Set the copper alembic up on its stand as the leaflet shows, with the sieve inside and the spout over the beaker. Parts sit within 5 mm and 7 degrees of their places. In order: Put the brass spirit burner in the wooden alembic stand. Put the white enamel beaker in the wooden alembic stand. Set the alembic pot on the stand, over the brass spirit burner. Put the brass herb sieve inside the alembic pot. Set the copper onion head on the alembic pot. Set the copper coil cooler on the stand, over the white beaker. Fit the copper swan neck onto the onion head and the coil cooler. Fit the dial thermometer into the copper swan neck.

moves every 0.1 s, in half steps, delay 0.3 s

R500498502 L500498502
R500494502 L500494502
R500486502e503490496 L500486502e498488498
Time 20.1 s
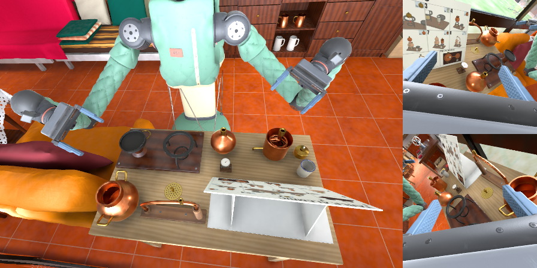C555 R402621333585538463449537422110e319697424 L558616358427535442433475570110e623706446

R498474502e504478499 L499474504e498476498
R497462504e504466501 L499462504e498464500
R499454504e503458496 L497452504e501456496
R500444502e501450492 L498442502e504446490
R500444502e502450490 L500442502e504448490
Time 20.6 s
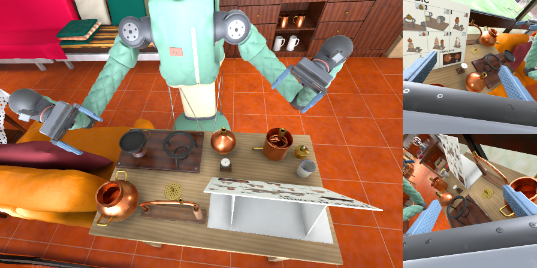C555 R402617333585538463449537422110e319693424 L558613358427535442433475570110e623702446

R498446502e503454494 L500448502e501452494
R500452502e503456496 L500452502e498456498
R500454502e504458499 L499454504e498456498
R500452502e503456496 L499452504e500454498
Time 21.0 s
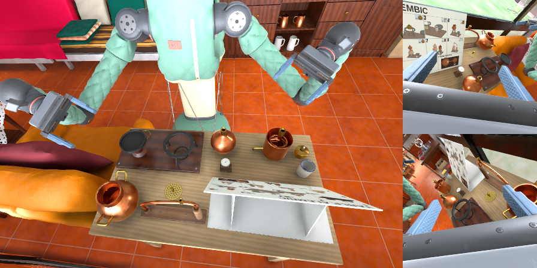C555 R402605333585538463449537422110e319682423 L558601358427535442433475569110e624691445

R497456504e504460499 L500456502e498458500
R497456504e504460499 L500456502e498458498
R500454502e505458497 L498454502e499456496
R500452502e503456496 L497452504e499454496
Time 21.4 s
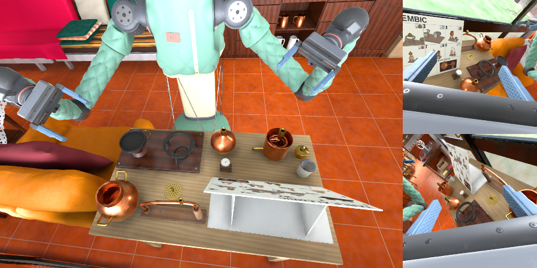C555 R402596333585538463449537422110e319673423 L558592358427535442433475570110e624682445

R500454502e503456496 L500452502e498456498
R497456504e504460499 L500454502e498458498
R498454502e505458497 L500454502e498456498
R500456502e505458497 L499456504e498458498
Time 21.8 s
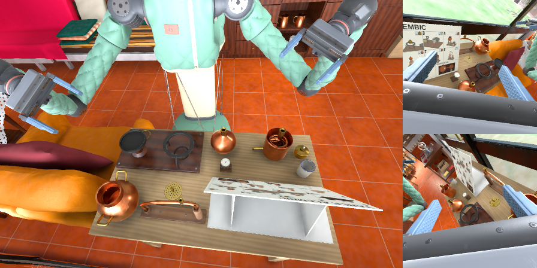C555 R402588333585538463449537422110e319664423 L558584358427535442433475570110e624673445

R500454502e503458496 L499454504e498458498
R499454504e505458497 L499454504e499458496
R497458504e504460499 L498458502e496460499
R499470504e505468505 L498468502e491468505
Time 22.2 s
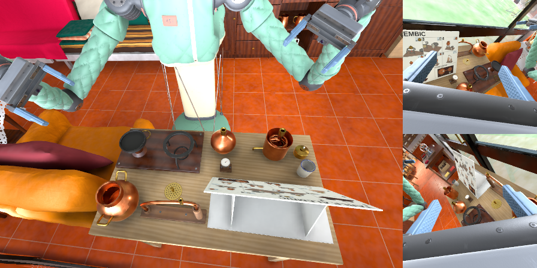C555 R402580333585538463449537422110e319655423 L558575358427535442433475570110e624664445

R500480502e506480503 L499480504e493480503
L499490504
hold
hold
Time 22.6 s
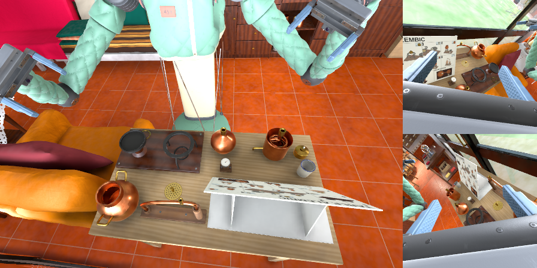C555 R402572333585538463449537422110e319648424 L558568358427535442433475570110e623658446

hold
hold
L503508505501500496460
L510526502503500492460
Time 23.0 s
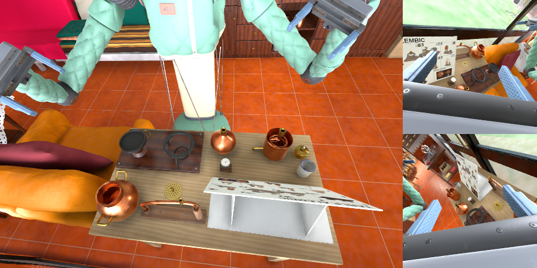C555 R402572333585538463449537422110e319648424 L558568358427535442433475569110e623658446

L520552501508500487460
L528576501511500484460
L536596500514500478479
L539606498516500474500e511504557
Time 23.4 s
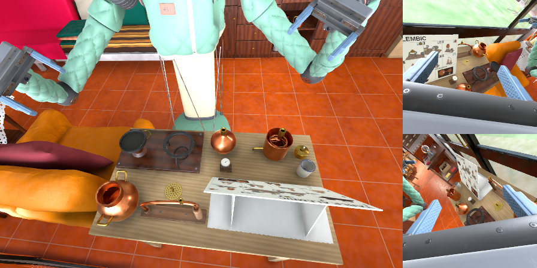C555 R402572333585538463449537422110e319648424 L560573358429540443431476569074e624658450

L541608499516500474500e513500555
L542610501517500472500e515496555
L542610501517498472500e518492554
L542608501517498472500e519486548
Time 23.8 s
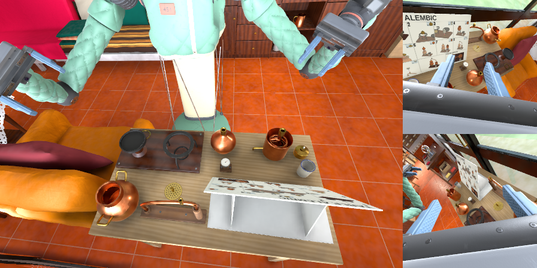C555 R402572333585538463449537422110e319648424 L567592357435555447429480567053e626660463

L542610501516500474500e519484546
L542606501516500474500e520482538
L544608501519500473500e519480533
L544606501517500472500e520478528
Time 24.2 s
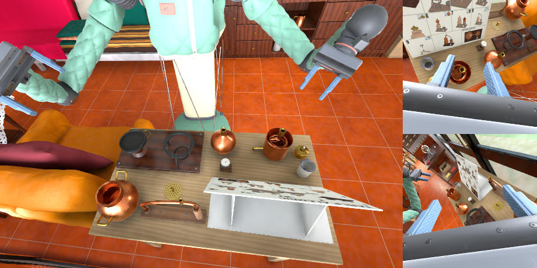C555 R402572333585538463449537422110e319648424 L576615357447572454425486565053e629659475

L542606501517500472500e520476524
L542606501517498472500e521476518
L540596501517498472500e523470506
L534586502517500472500e523472496
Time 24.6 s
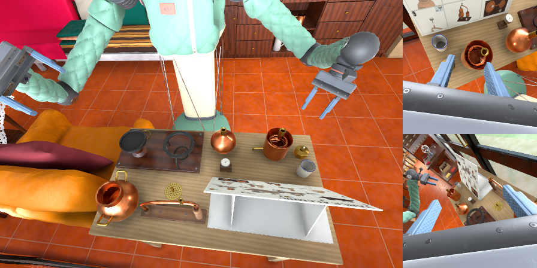C555 R402572333585538463449537422110e319648424 L586641357464586465423493564053e633655482

L523582498511500482500
L513580494506500491500
R497498504 L503560492
L497536495
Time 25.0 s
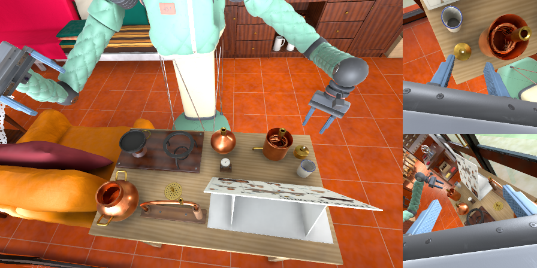C555 R402572333585539463449537422110e319648424 L593658356479594475422499563053e636650484

L494514497
hold
hold
hold
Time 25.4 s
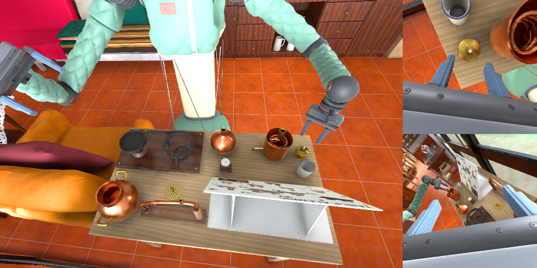C555 R402572333585539463449537422110e319648424 L594670355481595476422500563053e635652486

hold
hold
L497492504
hold
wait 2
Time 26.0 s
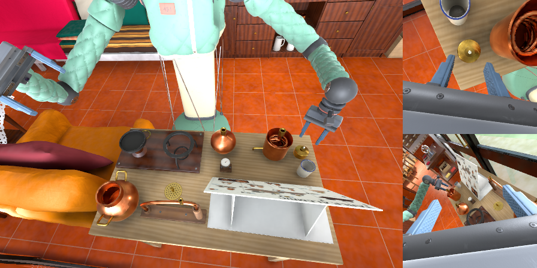C555 R402572333585539463449537422110e319648424 L593670355481595476422500563053e635652486

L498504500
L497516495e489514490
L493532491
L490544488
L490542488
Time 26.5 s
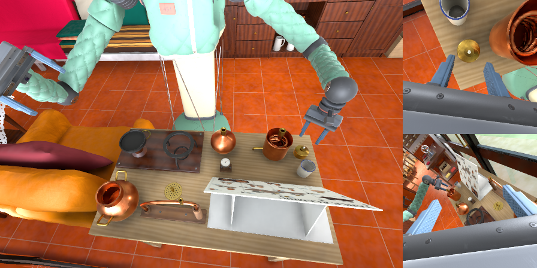C555 R402572333585538463449537422110e319648424 L593671354481595476422500563053e634653485

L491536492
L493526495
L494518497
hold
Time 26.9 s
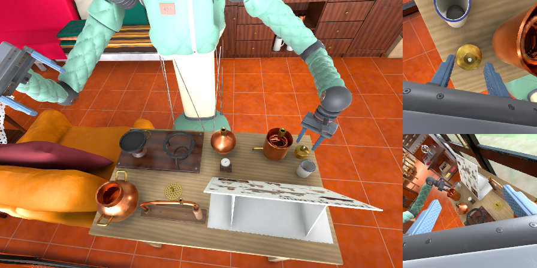C555 R402572333585539463449537422110e319648424 L591680352481595476422500563053e632656484

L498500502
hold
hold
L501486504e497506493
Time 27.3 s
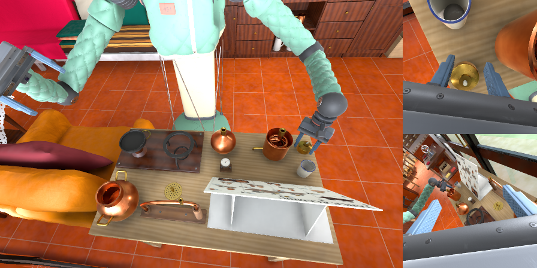C555 R402572333585538463449537422110e319648424 L591683351481595476422500563053e631656484

L505472509
L510450516
L515436523500496500500
L515448523500484500500
L509474520500472500500
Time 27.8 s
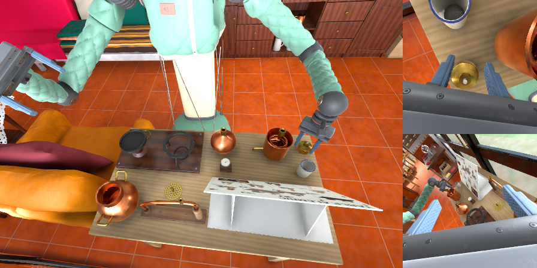C555 R402572333585538463449537422110e319648424 L591680352481595476422500563053e632655485

L508490515500466500500e478526511
L509496518500462500500e473528514
L509498518500462500500
L508502515500464500500
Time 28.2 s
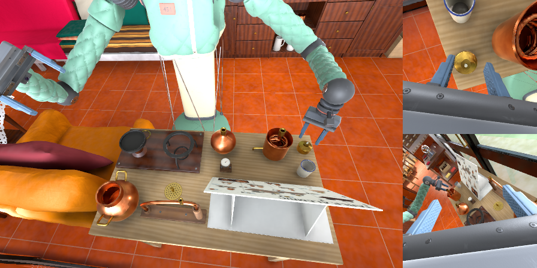C555 R402572333585538463449537422110e319648424 L594672356484595473415500552053e632656488

L507516509500470500500
L504530503500478500500
L501540496500488500500
L497540491
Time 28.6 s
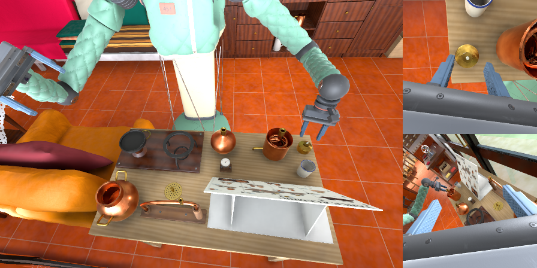C555 R402572333585538463449537422110e319648424 L596673359492595470403500526053e627660492

L497532491
L497520493e489514490
L498508498
hold
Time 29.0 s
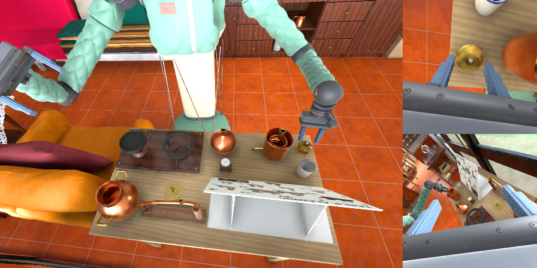C555 R402572333585538463449537422110e319648424 L596682357493595470402499521053e625663493

hold
L500498502
hold
hold
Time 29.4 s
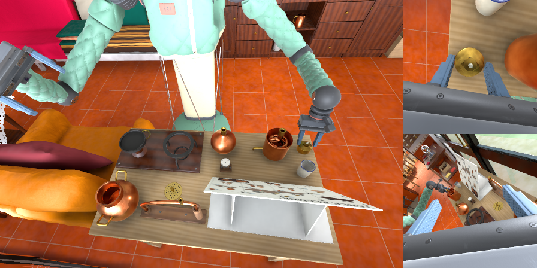C555 R402572333585538463449537422110e319648424 L596683357493595470402500521053e624664493

hold
L500498502
hold
hold
hold
L500496502500500500460
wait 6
L498498502
hold
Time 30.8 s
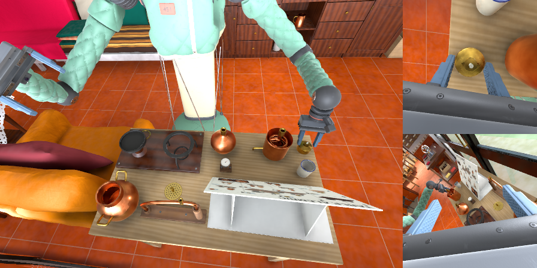C555 R402572333585538463449537422110e319648424 L596683357493595470402499521046e624664493

hold
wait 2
L500488502
L500472502
L500442502
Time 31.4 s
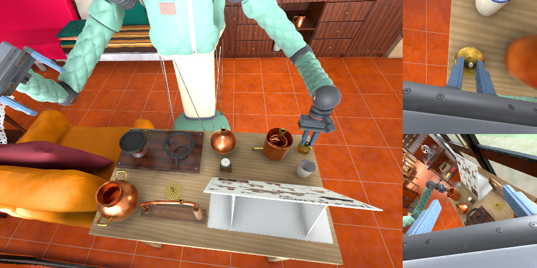C555 R402572333585538463449537422110e319648424 L596683357493595470402500521021e624664493

L500416502498502500500
L498396502498504500500e527474458
L494386501500506500500e532466451
L482386501500506500500e559432449
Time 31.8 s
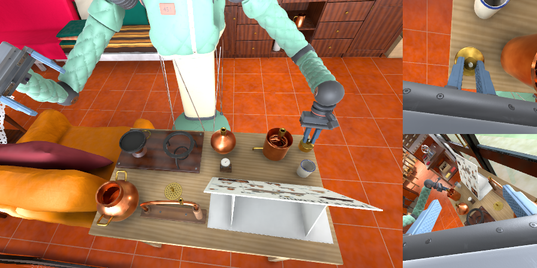C555 R402572333585538463449537422110e319648424 L596673357493595469402500521021e627661490

L467390501500506500500e566418446
L443406501500506500500e566410442
L421418501500506500500e550422431
L403436500500506500500e547418425
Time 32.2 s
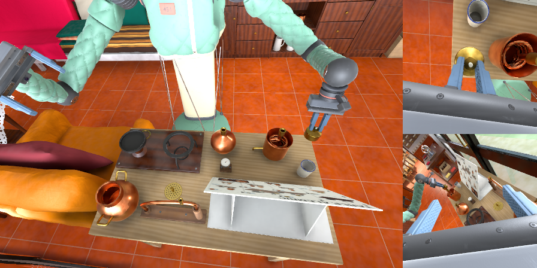C555 R402572333585539463449537422110e319648424 L593651357492595470403500525021e637650482

L394454501500506502500e521450418
L391468500e506466414
L389478500500504502500e491484407
L387486500500504500500
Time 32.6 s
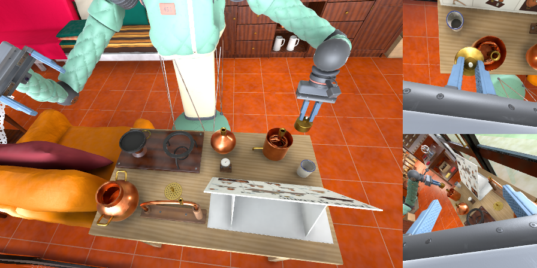C555 R402572333585539463449537422110e319648424 L573637356491595470404500529021e646634468

L387494500500504502500
L380498501500506502500e452526397
L383500499500506500500e468490396
L385504499500506500500e468484398
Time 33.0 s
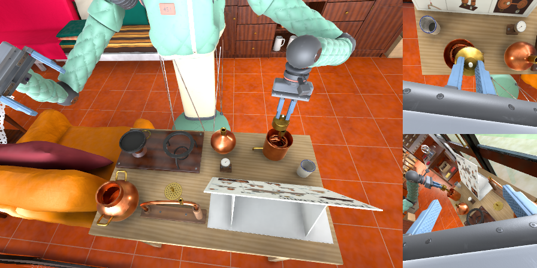C555 R402572333585539463449537422110e319648424 L550635356490595470405500532021e641636450

L384508501500506502500e451504403
L386510502500506502500e440514405
L386512502500506502500e437510405
L389514500500506500500e441498405
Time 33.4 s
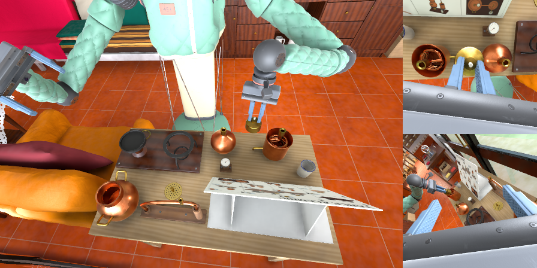C555 R402572333585539463449537422110e319648424 L529637355489595471406500535021e634634430

L387516500500506500500e430504408
L387514500500506502500e428498409
L389514500500504502500e420508416
L387514500498504502500e417502415
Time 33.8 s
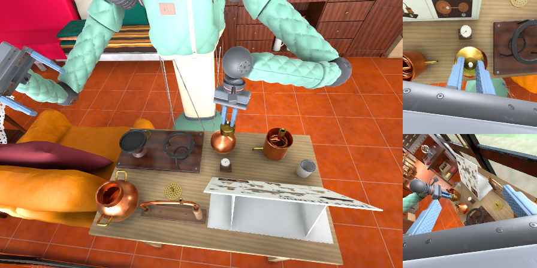C555 R401572333585538463449537422110e319648424 L503641355488595472408500539021e621635411

L388514502500506500500e416496419
L391514500500506500500e410504429
L392516501e409502435
L411530502500504502500e435492449
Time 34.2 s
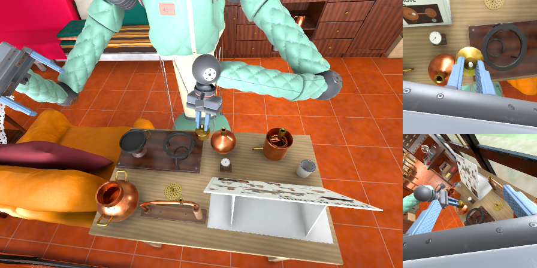C555 R401572333585538463449537422110e319648424 L479644354487595472410501543021e605635394

L435540502500506502500e456496471
L467542503e481512495
L489536502
L504518503
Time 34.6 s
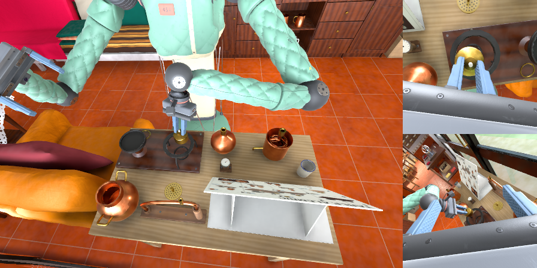C555 R401572333585538463449537422110e319648424 L462652354486595473411500546021e591634383

hold
hold
hold
hold
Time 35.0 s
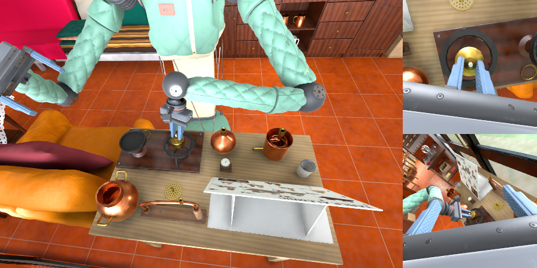C555 R401572333585538463449537422110e319648424 L462656354486595472411500546021e590637384

hold
L504496501
hold
L504496503
hold
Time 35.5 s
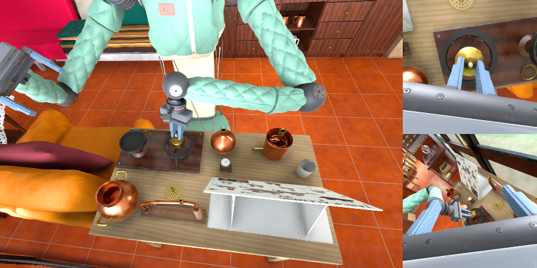C555 R401572333585538463449537422110e319648424 L462656354486595473411500546021e590637384

hold
L499504504498500500500
L497514506
L497534506
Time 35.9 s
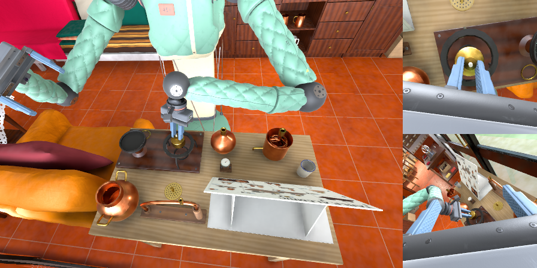C555 R401572333585538463449537422110e319648424 L462655354486595472411500546021e590637384

L500552502
L502570502
L504574501
L504558503
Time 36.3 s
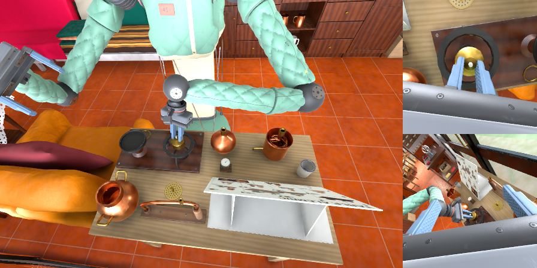C555 R401572333585538463449537422110e319648424 L461662355486595472411500546021e590640386

L502536502
L500522502
L500514502
L502510502
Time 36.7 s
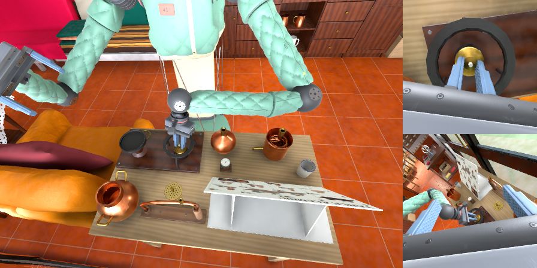C555 R401572333585538463449537422110e319648424 L462676355486595472411500546021e592644391

L502510502
hold
hold
hold
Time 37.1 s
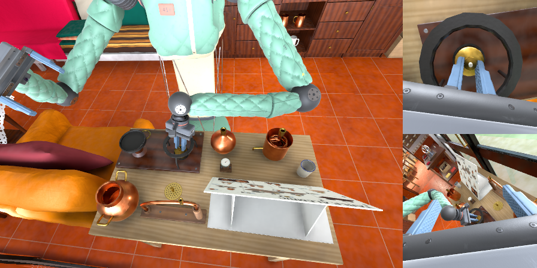C555 R401572333585538463449537422110e319648424 L462678355486595472411500546021e592645392

L502500502500500500519
hold
hold
hold
hold
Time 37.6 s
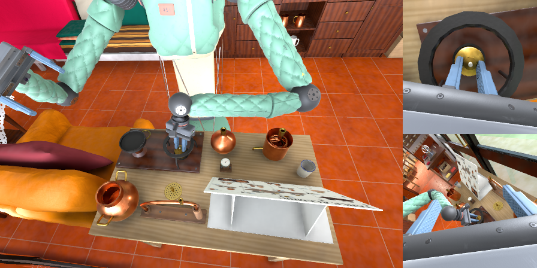C555 R401572333585538463449537422110e319648424 L462679355486595472411500546040e592646392

hold
R504506499502502502500 L502484502
R505518495505504507500 L502466502
R506540487508508513500 L502438500
R505558481511512520500 L506418499
R508576475516516525500 L525412498500492500500
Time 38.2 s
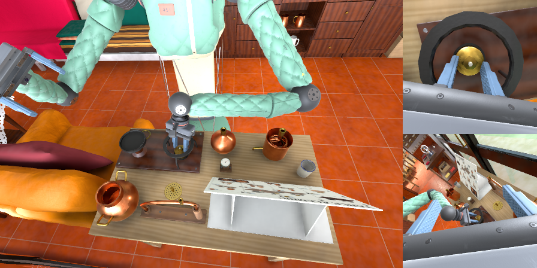C555 R402575332583542463447538424110e319648424 L462675355486595472411500546040e592645391

R509582471518518527500e495488495 L552422494500482500500
R511588471518518527500 L583444487500478500500
R513588472518518527500 L606464483500478500500
R510586473518518527500 L614478482500480500500
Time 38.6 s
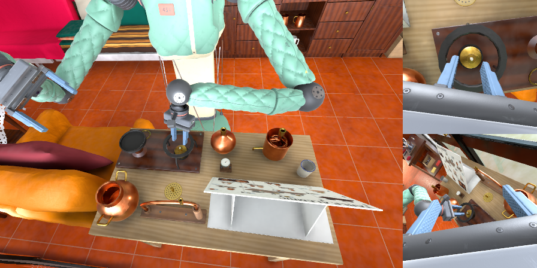C555 R403589327572557460435536433110e315645425 L466660354487595471409500540040e594639388

R507586471518520529500 L618480483500478500500e589462549
R505584472516520529500 L616482483500478500500
R505584472516522529500 L614482482500480498500
R507586471514522529500e528504468 L618484483500480498500
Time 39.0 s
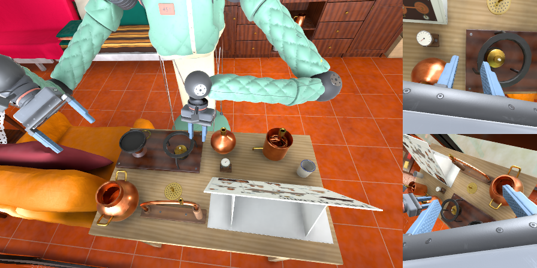C555 R404608321554574460420529447110e315642423 L489654350492595469403500526040e611632397

R508582473514522529500e532508467 L614488484500480500500
R506584473514522529500e534508465 L616494482498478500500
R505580472514522529500e534504463 L618498483498478500500
R504578476512520526500e538508464 L616502483500478500500
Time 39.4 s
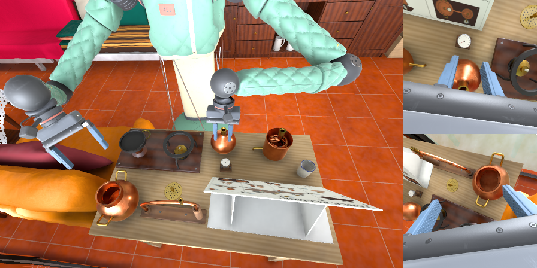C555 R405626314532587462409517463110e319643418 L512651346497595469401500512040e628623410

R504568478510518524500 L614504484500478500500
R502572478 L614510482500478500500
R504570476501504504500 L612512484500480500500
R503558484 L610516483500480498500
